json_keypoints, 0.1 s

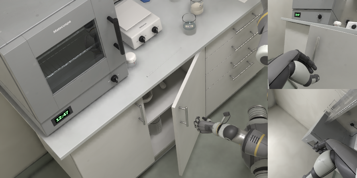R 373 -265 1478, 27 96 3, 96 -27 -9, 81, tips 13 -10 103, 18 89 104, 3 90 105, -11 90 102, -24 88 86. L 476 -9 748, 21 -80 -56, -98 -18 -12, 11, tips 13 -28 104, 18 -51 105, 3 -51 105, -10 -52 102, -23 -53 92. Camera 486 1172 2532, 15 -60 -78, -99 -7 -13
{"right": {"points": [340.3, -380.7, 1475.0, 324.2, -251.9, 1482.5, 420.8, -278.5, 1473.6], "thumb": [12.5, -10.3, 103.3], "index": [17.8, 89.0, 104.3], "middle": [3.3, 89.6, 105.3], "ring": [-10.6, 89.9, 102.2], "little": [-23.7, 87.8, 85.8]}, "left": {"points": [450.5, 87.3, 815.2, 461.1, -11.8, 746.5, 491.1, -6.4, 750.2], "thumb": [12.7, -27.6, 104.4], "index": [17.7, -50.9, 105.2], "middle": [3.5, -50.8, 105.4], "ring": [-10.5, -51.7, 102.3], "little": [-23.2, -53.5, 91.9]}}

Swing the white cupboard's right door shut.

{"right": {"points": [340.2, -380.9, 1475.0, 324.2, -252.0, 1482.5, 420.7, -278.7, 1473.6]}, "left": {"points": [430.7, 40.4, 826.4, 436.9, -57.6, 755.8, 467.2, -54.4, 760.7], "thumb": [12.7, -27.0, 104.7], "index": [18.1, -51.4, 105.5], "middle": [3.5, -51.0, 105.5], "ring": [-10.5, -52.0, 102.3], "little": [-23.3, -53.4, 91.9]}}
